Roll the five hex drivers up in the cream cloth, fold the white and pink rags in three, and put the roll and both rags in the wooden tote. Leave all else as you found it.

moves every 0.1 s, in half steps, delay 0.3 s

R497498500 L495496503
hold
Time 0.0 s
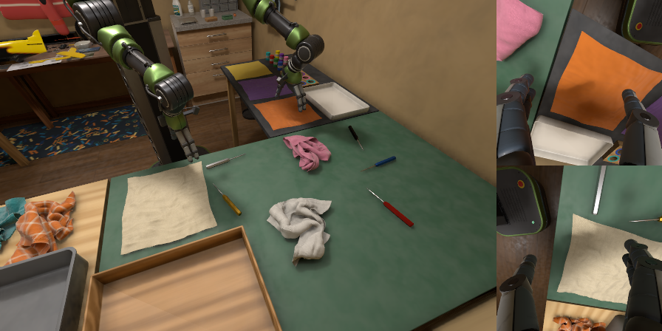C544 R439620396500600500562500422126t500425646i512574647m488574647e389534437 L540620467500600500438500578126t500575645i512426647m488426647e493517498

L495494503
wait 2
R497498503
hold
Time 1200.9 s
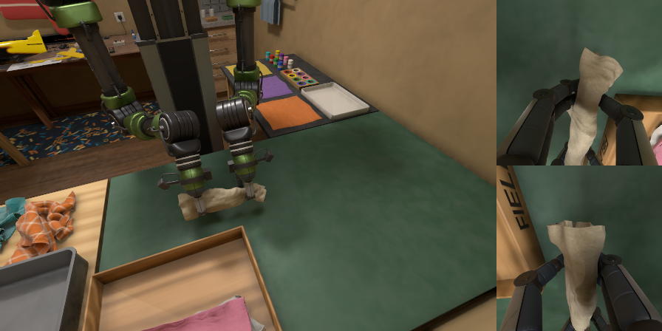C544 R462629340500600500469500595001t500480645i512497645m488498646e394599411 L493629352500600500531500405001t500518644i512499645m488499645e495599450

R496474499t500510497 L498474499
R497476497 L497476497
R494478492 L494480492
R492484487 L492484487
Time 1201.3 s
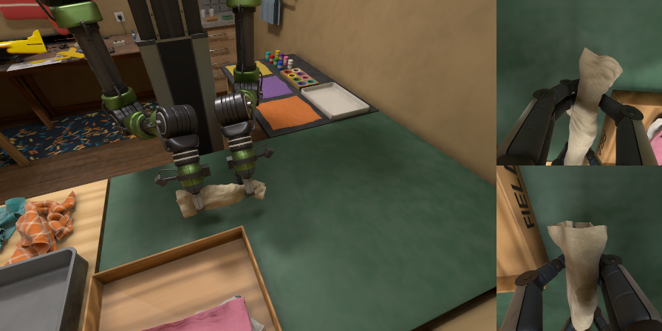C544 R461625339500600500469500595000t500482644i512496645m488497645e395599410 L493625351500600500531500405001t500518644i512499645m488499645e495599448

R489488482 L488490481
R487492476 L485494476
R483494475500502500500 L484494473500502500500
R484496473 L484496473
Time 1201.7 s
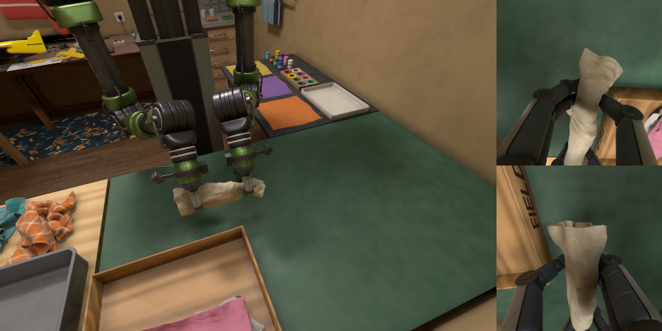C544 R461622338500600500469500595000t500482644i512497645m488498646e397599409 L492622350500600500531500405001t500518644i512499645m488499645e495599446

R484496473 L484496473
R484496473499502502500 L484496473
R486496474 L484496473
R486496474 L485496471
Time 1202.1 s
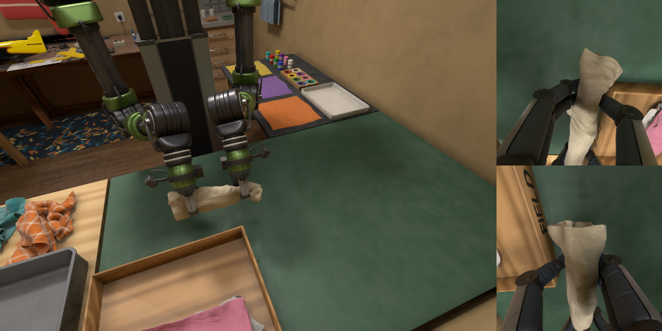C544 R458621334500600500470500595000t500482644i512497645m488498646e397599408 L490621345500600501530501405001t500518644i512499645m488499645e494599441

R484496473 L484496473
R484496473500502500500 L484496473
R484496473 L484496473
R486496474 L486496474500502500500
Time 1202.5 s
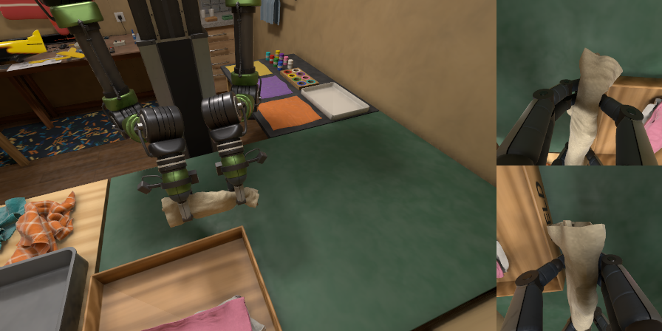C544 R456621329499600500471499596000t500482644i512497645m488498646e399599406 L487621341500600501530501405001t500518644i512499645m488499645e493598436

R486496474 L486496472
R486496474498502499500 L484496473
R484496473 L485496471
R484496473 L484496473
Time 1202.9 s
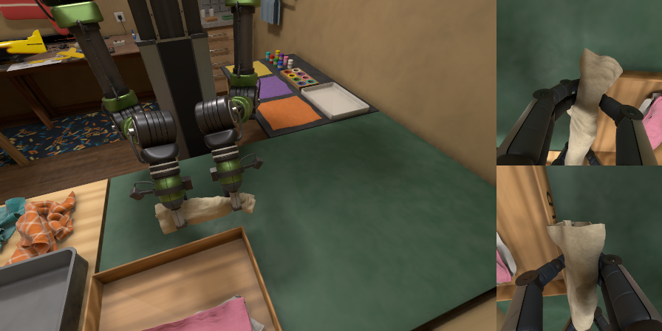C544 R453621324499600501471499596000t500482644i512497645m488498646e399598404 L485621336500600501530501405001t500518644i512499645m488499645e492597431

R484496473500502500500 L484496473
R486496474 L486496474498502499500
R488496475 L486496472
R490498475500502500500 L488498473
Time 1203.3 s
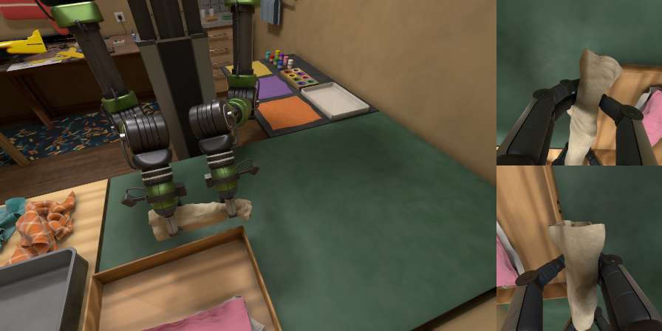C544 R451620320500600500472500596000t500482644i512497645m488498646e400598402 L483620331500600501529501404001t500518644i512499645m488499645e491596427

R490500473 L490500473
R492500474 L493502472
R495500473500502500500 L495502473
R494502475 L495502473
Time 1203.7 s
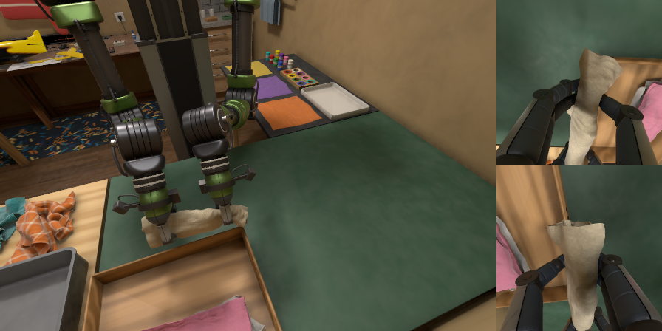C544 R449620315500600500473499596000t500482644i512497645m488498646e401597399 L480620326500600501528500404001t500518644i512499645m488499645e490595422

R494502475 L495502473
R494502475498502499500 L495502473500502500500
R495500473 L495502473
R493500472498504499500 L495500473
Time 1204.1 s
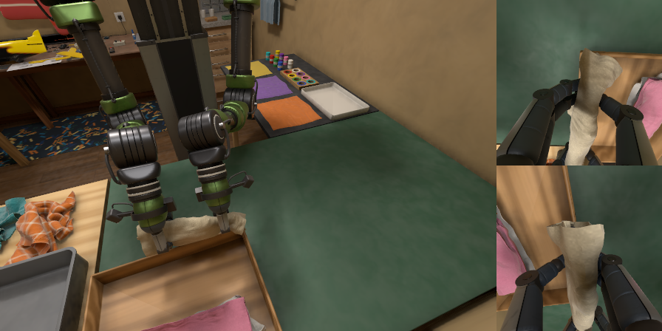C544 R448621310500600501474499597000t500482644i512497645m488498646e402597396 L479621321500600500528500404001t500518644i512499645m488499645e489594418

R493502472 L495502473
R494502475 L495502473
R494502475500502500500 L495502473
R494502475 L495502473
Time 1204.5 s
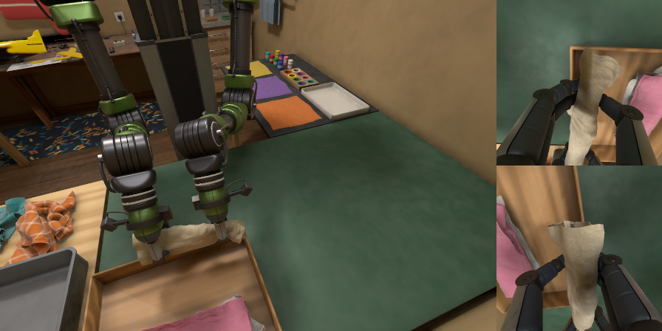C544 R447621306500600500475500597000t500482644i512497645m488498646e403596393 L478622316500600501527501404001t500518644i512499645m488499645e488592414

R495502473500502500500 L493500472
R495502473 L494502475
R495500473499502502500 L494502475498502499500
R494502475 L495502473
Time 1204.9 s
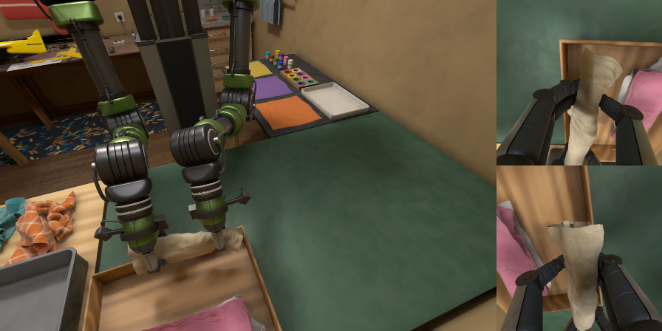C544 R446622301500600500476500597000t500482644i512497645m488498646e403595390 L477622311500600501527501404001t500518644i512499645m488499645e488590410

R494500475500504500500 L495502473
R493500477 L494500475
R495500479 L495500479
R496500486 L496500486
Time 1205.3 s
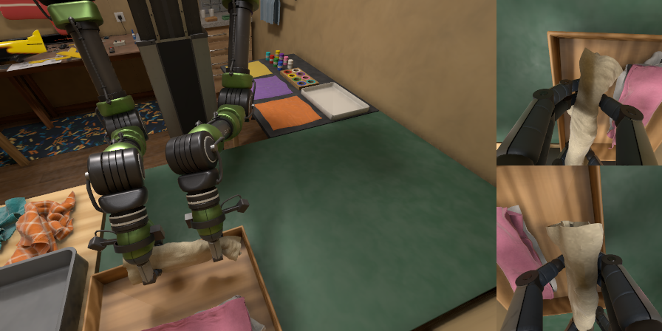C544 R445623296499600501477499597000t500482644i512497645m488498646e404594387 L476623307500600500527500404001t500518644i512499645m488499645e487588406

hold
hold
hold
hold
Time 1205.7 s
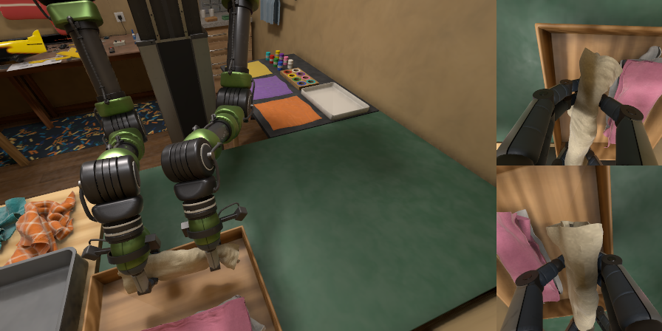C544 R444623292500600501478499598000t500482644i512497645m488498646e405593384 L475623303500600500527500404001t500518644i512499645m488499645e486586403

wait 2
R501502503 L499502502
R501506503 L499506502
R499512502 L499512502
R499516502 L499516502
R499520502 L499520502
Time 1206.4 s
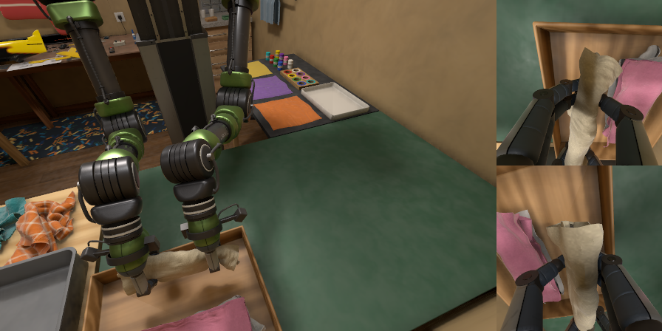C544 R444623292500600501478499598000t500482644i512497645m488498646e405593384 L475623302500600500527500404001t500518644i512499645m488499645e486586402

R500520500 L499522502
R501520503 L501522503
R501520503 L499520502
R501520503 L499520502
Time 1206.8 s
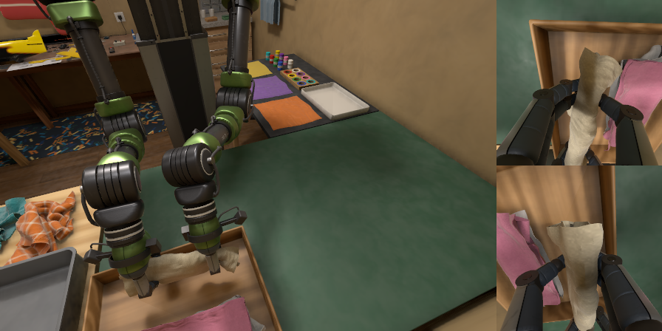C544 R443626292500600501478499598000t500482644i512497645m488498646e405593385 L475626302500600500527500404001t500518644i512499645m488499645e486586403

R499520502 L499520502
R499520502 L499520502
R500520500 L499520502500500500500
R500520500 L499518502
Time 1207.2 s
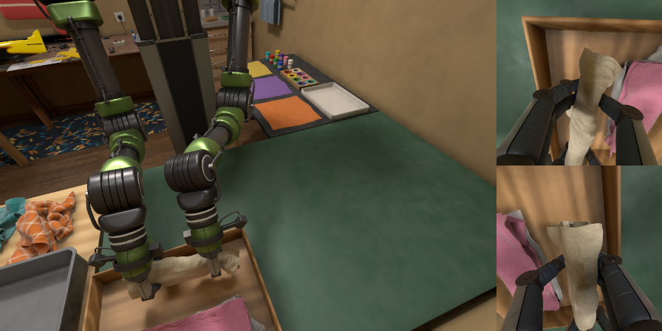C544 R444630292500600501478499598000t500482644i512497645m488498646e404594385 L475630302500600500527500404001t500518644i512499645m488499645e486586403

R502516501 L499518502
R502514501 L500514500
R502512501 L502512501
R502512501 L503510499
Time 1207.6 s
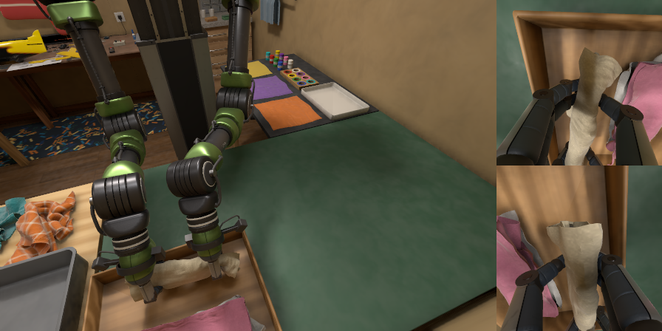C544 R443634292500600501478499598000t500482644i512497645m488498646e404594386 L475634302500600501527500404001t500518644i512499645m488499645e486587404

R501510498 L503510499
R501510498 L501510498
R501508498 L501510498
R502510501 L500510500
